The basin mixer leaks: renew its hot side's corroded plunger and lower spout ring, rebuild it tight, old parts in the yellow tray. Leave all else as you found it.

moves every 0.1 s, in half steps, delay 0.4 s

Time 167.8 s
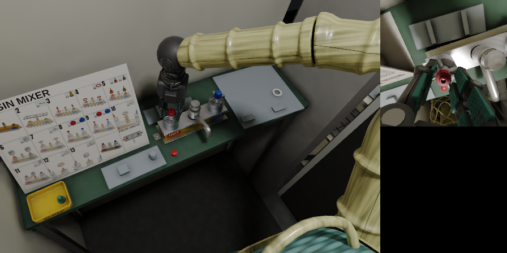C557 R502673374500600500600500497033e597562324

R498500499500394500500
R500502500500394500500e531554555
R498500499500394500500
R500500500500394500500e523554545
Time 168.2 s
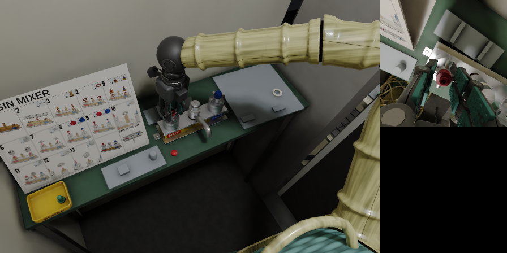C557 R502673374500600500563500578033e611577342

R498500499500394500500
R498502499498394499500e517554541
R499500497500394500500
R500502500500394500500e515550534
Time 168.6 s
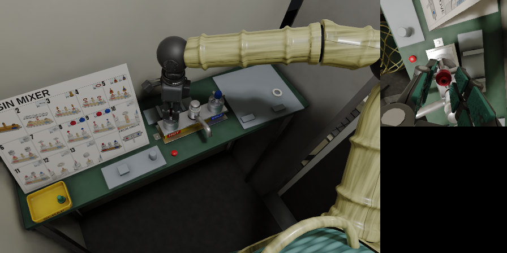C557 R502673374500600500496500600033e615585350

R500500500500392500500
R500502500500392500500e509548531
R500500500500394500500
R500500500500394500500e505546527
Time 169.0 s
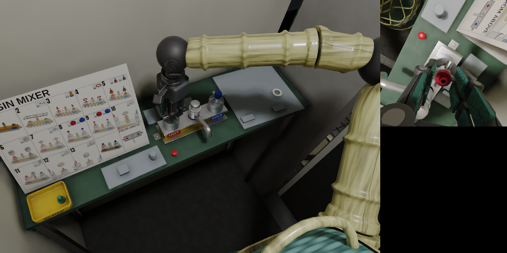C557 R502673374500600500418500557033e620599361

R499500497500394500500
R498502499500400500479e502542522
R500500500500434500500
R500500500500480500500
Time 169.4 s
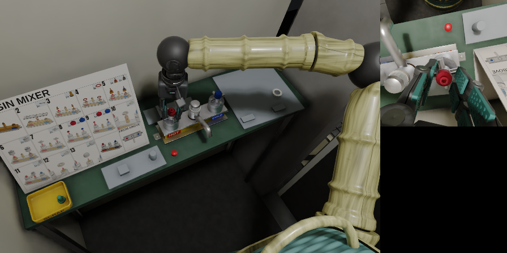C557 R502673374500600500401500488033e621607365

R500500500500538500500
R500500500498584499500e498468482
R500500500498602499500
R500500500500608500500e496458477
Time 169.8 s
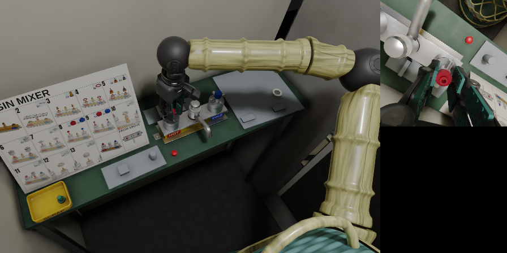C557 R502673374500600500431500428023e622615370

R498500499500610500500
R498500499500608500500e492454471
R498500499501608498500
R500500500500610500500e489452468
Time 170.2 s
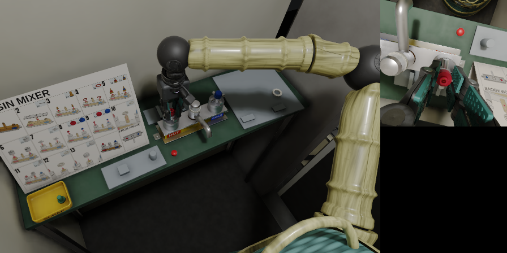C557 R502673374500600500405500470022e622609367

R498500499500608500500
R500500500498606499500e483452466
R498500499498608499500
R498500499498610499500e477450459
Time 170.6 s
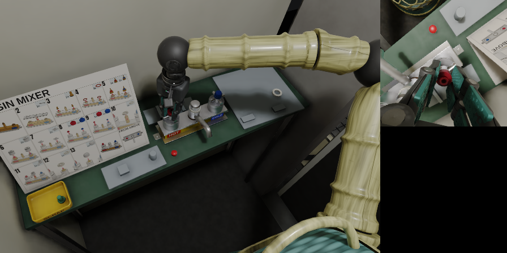C557 R502673374500600500414500551022e620599360

R498500499498608499500
R498500499498608499500e470450454
R500500500498610499500
R500500500498606499500e464450450
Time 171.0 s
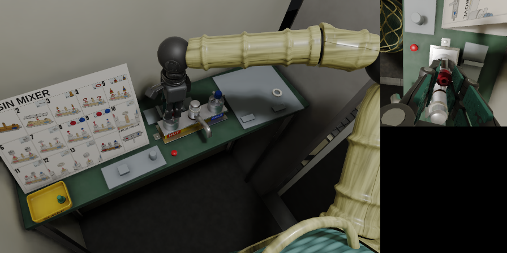C557 R502673374500600500490500600022e616585350

R500500500498608499500
R500500500498608499500e454452442
R500500500500608500500
R500500500500608500500e446456434
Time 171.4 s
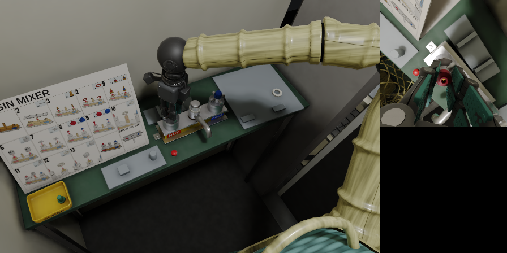C557 R502673374500600500567500574022e608573338

R500500500500608500500
R500500500500608500500e435464430
R500500500500606500500
R500500500501608498500e425472428
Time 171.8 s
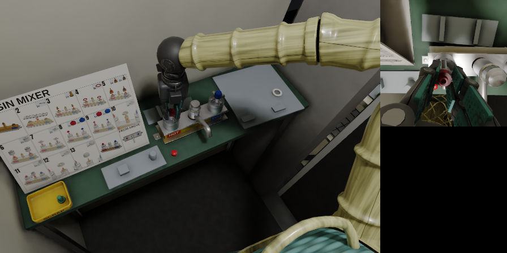C557 R502673374500600500600500501022e597563325

R500500500501608498500
R500500500499606497500
R500500500499608497500e412492428
R500500500499604497500
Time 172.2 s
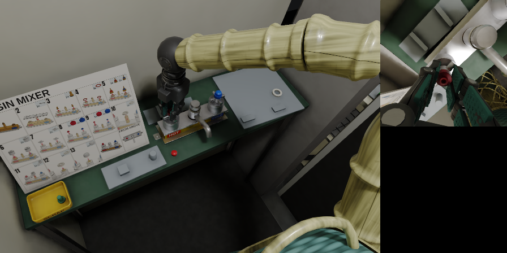C557 R502674374499600500568500426022e582555309

R500500500499566497500
R500500500499522497500
hold
hold
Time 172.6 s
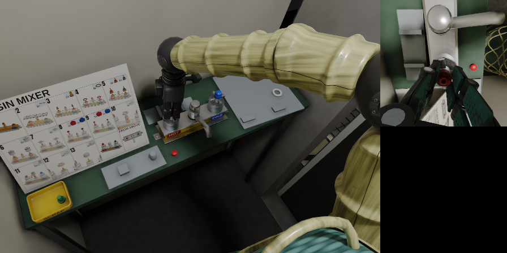C557 R502674374499600500502500400022e569553297

R500500500500494500510
R500500500500484500500
R500500500499448497500e543500538
R498500499499412497500
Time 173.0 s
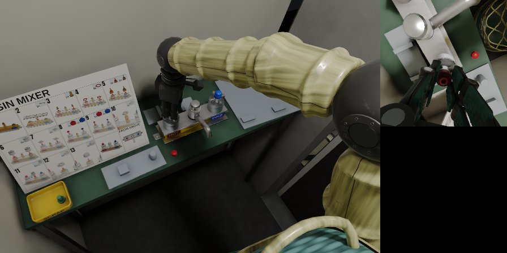C557 R502674374500600500472500404022e561553291

R502500501500396500500
R500500500499394502500e584512573
R498498499500394500500
R500500500500394500500e578526575
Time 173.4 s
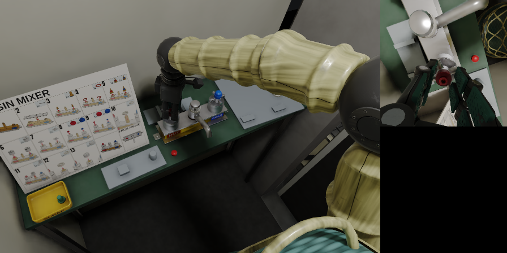C557 R501674374500600500490500400032e566553295

R500500500500394500500
R500500500500394500500e568538573
R498500499500394500500
R500500500498392499500
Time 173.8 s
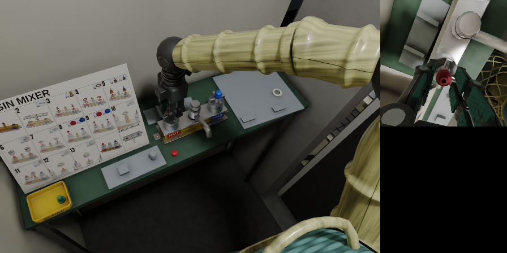C557 R502673374500600500566500425032e583556310

R500500500500394500500e555548568
R498500499500396500500
R500500500500394500500e543554561
R501500498500394500500
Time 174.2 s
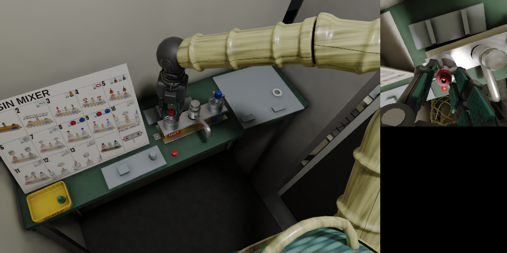C557 R502673374500600500600500497032e598564326

R501502498498394499500e535556554
R498500499500394500500
R498502499500392500500e526554549
R501500498500394500500
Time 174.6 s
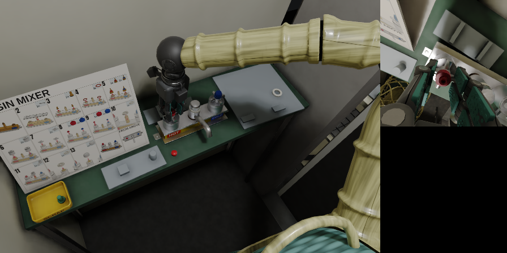C557 R502673374500600500562500578032e611577343

R500502500500394500500e520554544
R498500499500392500500
R498502499500394500500e514552535
R500500500500394500500
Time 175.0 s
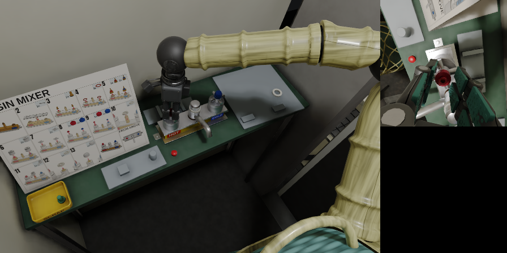C557 R502673374500600500486500599032e617589353

R500500500500392500500e509548531
R498500499500392500500
R500502500500394500500e506546528
R501500498500394500500
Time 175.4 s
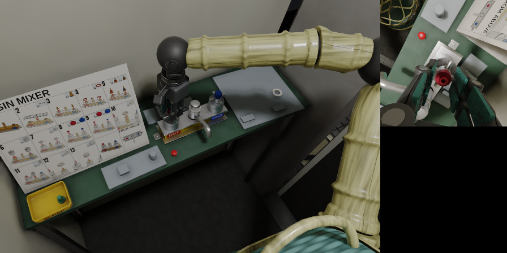C557 R502673374500600500424500565032e620598360

R500500500500394500500e501544524
R498500499500400500480
R500502500500436500500
R501500498500480500500
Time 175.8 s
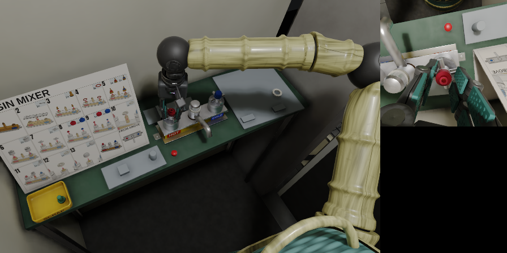C557 R502673374500600500402500479032e622610367

R501500498500536500500e500492496
R501500498498582499500
R501500498498602499500e495462479
R501500498501606498500
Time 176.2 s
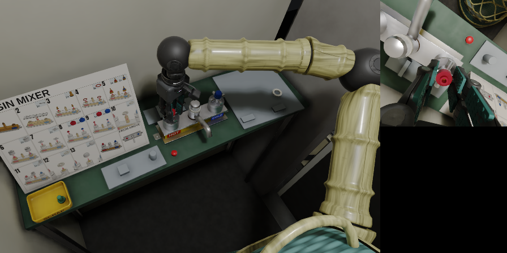C557 R502673374500600500431500427023e622615370

R501500498501608498500e492456476
R498500499501608498500
R498500499498610499500e490452470
R498500499498610499500e488452470
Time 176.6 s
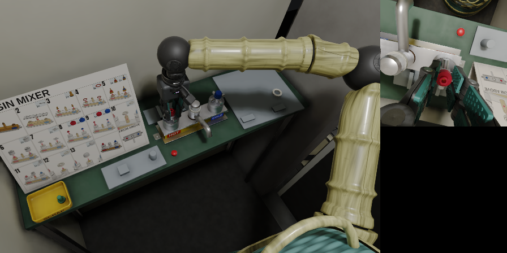C557 R502673374500600500402500479022e622608366

R498500499499610497500e487452467
R498500499499606497500
R498500499499570497500
R498500499501526498500
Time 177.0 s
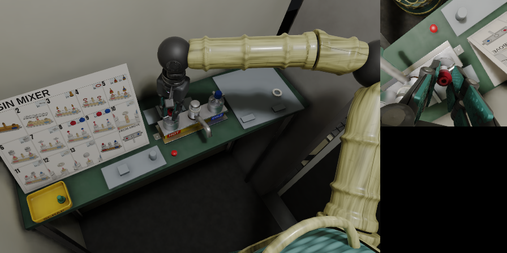C557 R502673374499600500418500558022e620598360

R500500500500506500500
hold
R498500499500502500500
R498500499500536500500e494488493
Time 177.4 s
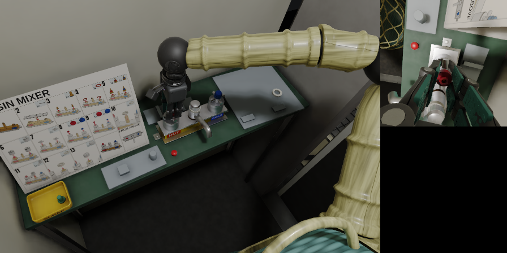C557 R502673374500600500466500594022e618591354

R498500499498580499500
R498500499498602499500e477452459
R498500499500608500500
R498500499500608500500e469448452
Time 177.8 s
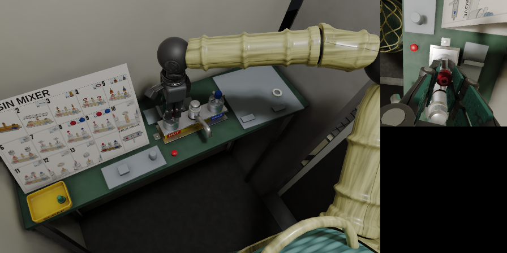C557 R502673374500600500470500595022e617590354

R498500499498608499500
R500500500498608499500e461450445
R500500500500608500500
R500500500500608500500e451452438
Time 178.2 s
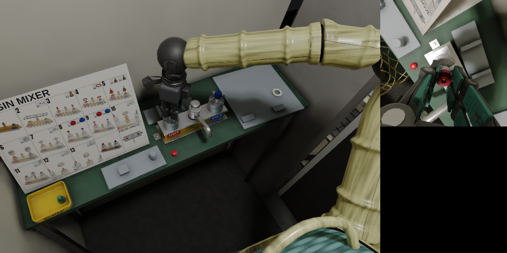C557 R502674374500600500539500592022e613580345

R500500500500604500500
R500500500500570500500
R500500500500526500500
hold
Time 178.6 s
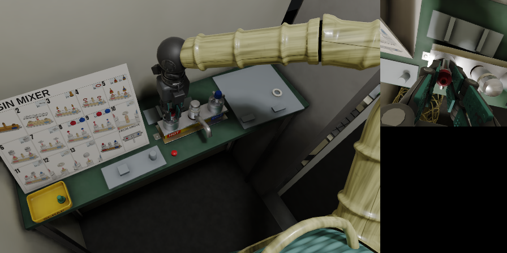C557 R502674374500600500595500533022e604569333

R500500500500500500500
R500500500500502500500
R500500500500532500500e485490484
R500500500500570500500
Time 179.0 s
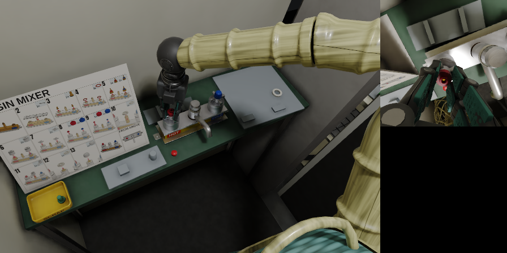C557 R502674374500600500598500481022e596562324

R500500500500590500500e444472440
R500500500501594498500
R500500500501596498500e433476436
R500500500501594498500
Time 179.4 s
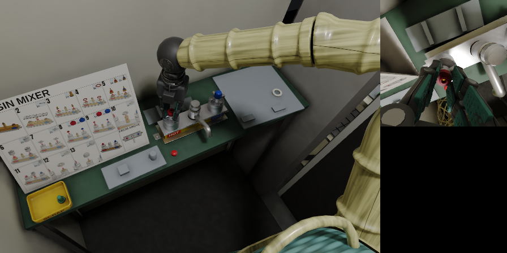C557 R502674374500600500593500463022e592560319

R500500500501594498500
R500500500501596498500e424492437
R500500500501596498500
R500500500501594498500
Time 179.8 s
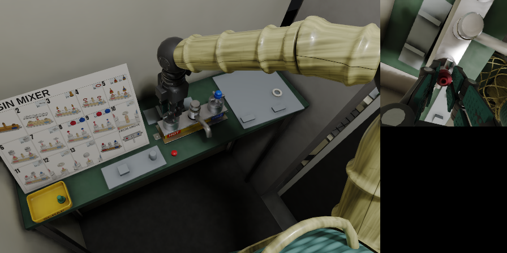C557 R502674374499600500553500415022e582555309

R500500500501594498500e421506442
R500500500501590498500
R500500500500568500500e456508468
R500500500500534500500
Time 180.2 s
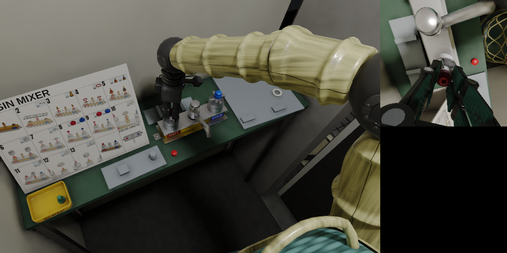C557 R502674374499600500475499403022e562553292

hold
hold
R500500500500506500513
hold
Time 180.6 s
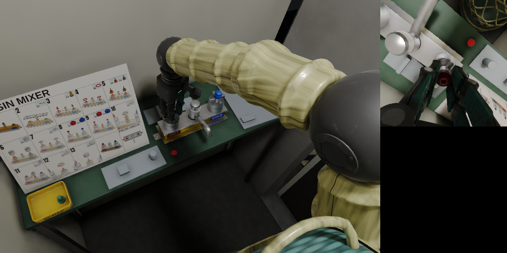C557 R502674374500600499431500427022e554555286

hold
hold
R498496499
R500482500
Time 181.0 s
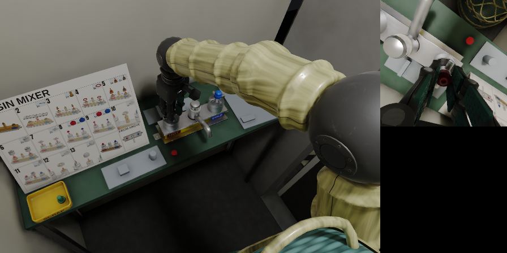C557 R502674374500600499429499430025e553555285

R501470496500498500500
R503468486500486500500
R504472472500474500497e538484485
R508480452500462500500e552478481
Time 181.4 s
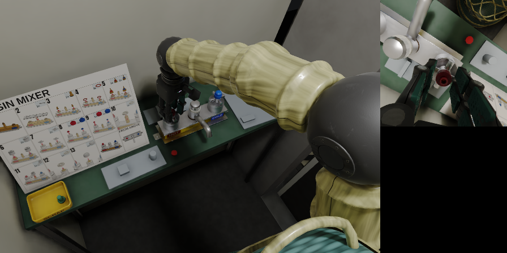C557 R502673374500600499427499431035e553554284

R511490438500452500500e574476492
R511504438500450500500e580482509
R510520450500454500500e564490518
R506542462498452499500e544498530
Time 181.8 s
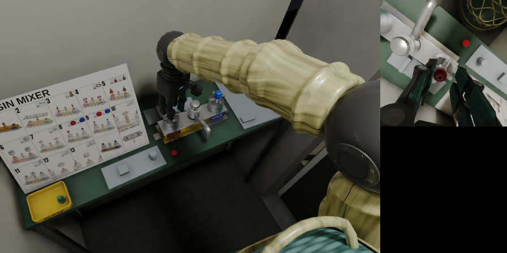C557 R502667371500600500435500424032e558552282

R504560467498444499500e532504546
R504570478500442500500e525510559
R504572484500444500500
R502574490500444500500
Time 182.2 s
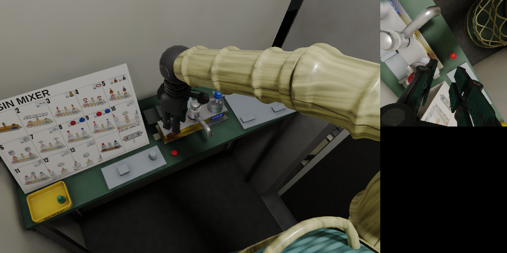C557 R505668358500600500466500406032e573548282

R500572494500444500500
R500562496499452502500e509524566
R501548498499462502500e507520554
R501526498500478500500e501512530
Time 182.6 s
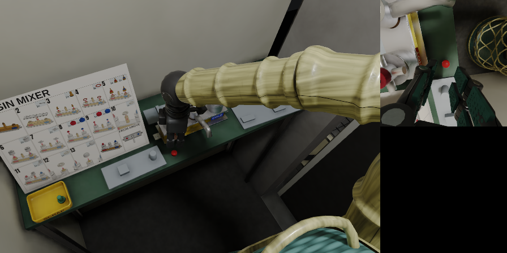C557 R506685353500600500514500401032e578551297

R498508499e501504509
R499500497500500500500e502502501
hold
hold
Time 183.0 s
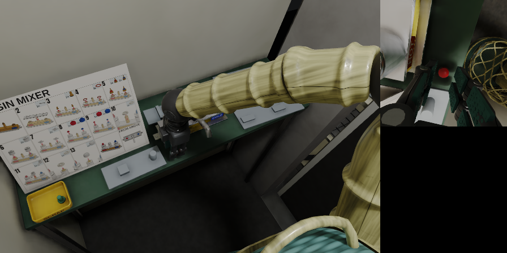C557 R506697352500600500546500411032e579555308

hold
R500508500
R502516501
R500520500
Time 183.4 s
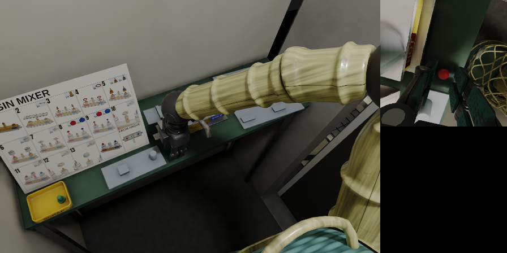C557 R506698352500600500547500412032e579556308

R498518499
R500510500
R500502500
R500500500500500500476
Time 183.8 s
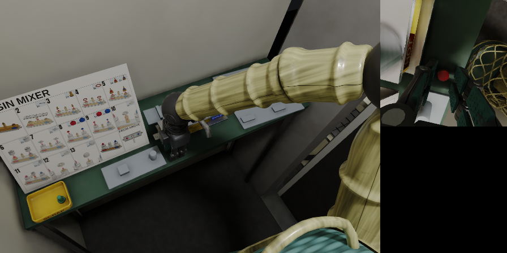C557 R506700352500600500547500412032e577556309

hold
hold
hold
hold
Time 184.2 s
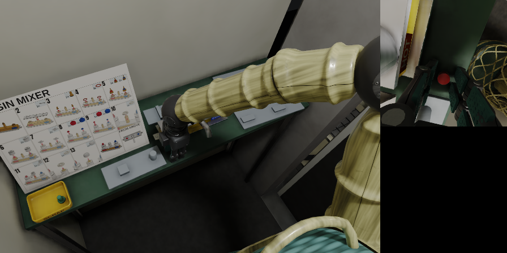C557 R506702352500600500547500412032e576557310

hold
R500492500
R500480500
R500450500
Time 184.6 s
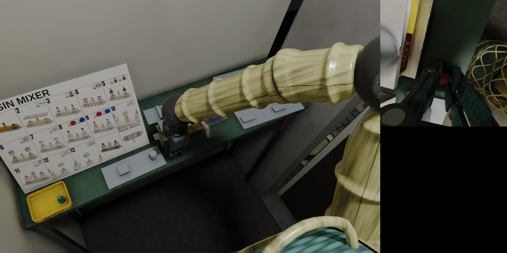C557 R506702352500600500547500412016e576557310

R499422502e545480472
R498406506e551482472
R497404514e545486472
R495408524e538490480
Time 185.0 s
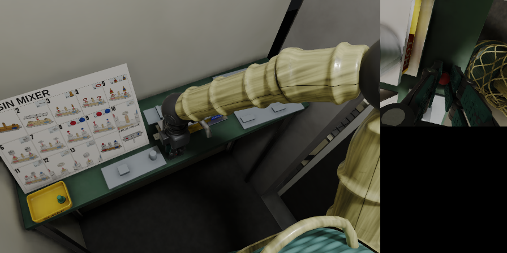C557 R506699352500600500547500412016e577556309

R494416532e526494493
R492438542e512500507
R491464552e498508521
R488486566e486516535
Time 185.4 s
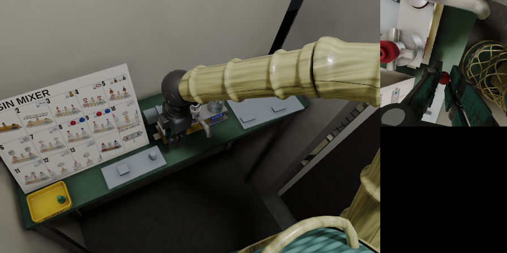C557 R505678354500600500547500412016e588552302

R486500570e481520544
R489510551
R494516526
R499510508
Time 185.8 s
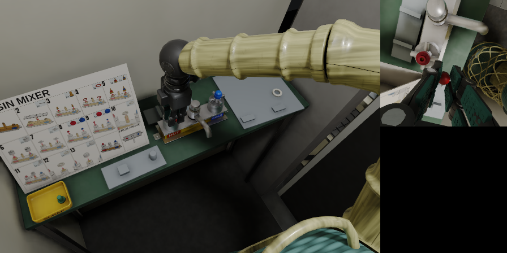C557 R504666365500600500547500412016e591552303

hold
hold
hold
R498506499
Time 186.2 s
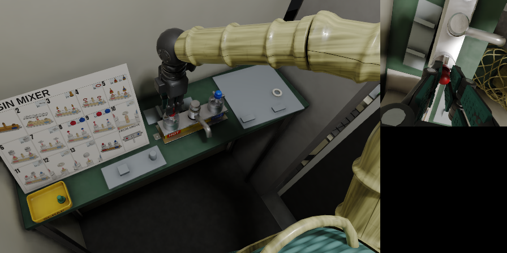C557 R502668374500600500547500412016e587556311

R498510499
R500512500
R501508498
R501506498
hold
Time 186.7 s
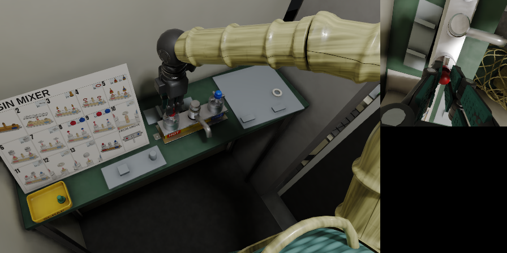C557 R502668374500600500547500412016e587556311

hold
R500506500500488500500
R499506502500482500500
R499504502500506500500
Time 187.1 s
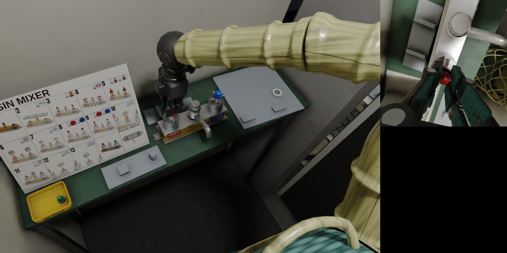C557 R502670374500600500547500412016e587556311

R498504499500530500500e480494484
R497504497500506500500
R501504498500474500500
R504504500500496500500
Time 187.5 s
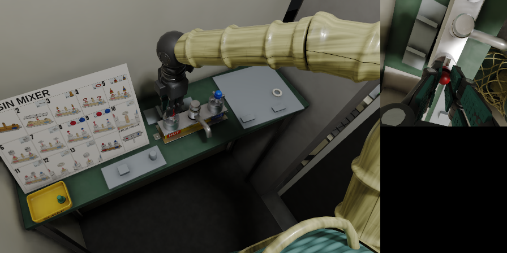C557 R502669374500600500552500415016e588556312

R504504500500526500500
R501504498500504500500e501502503
R501500503500472500500e522510526
R501500503500484500500
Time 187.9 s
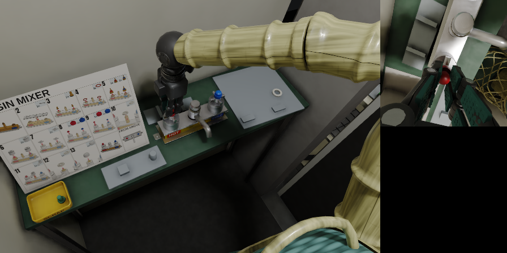C557 R501669374500600500552500414016e587556312

R498500499500510500500
R498500499501512498500
hold
hold
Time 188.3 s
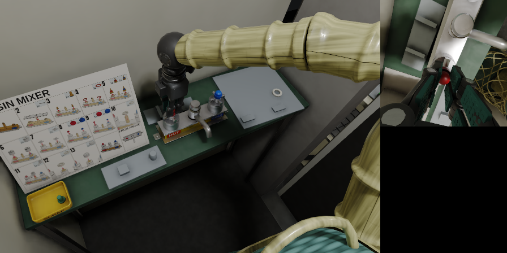C557 R502670374500600500553500415016e588556312

hold
R498502499
R500506500
R500510500
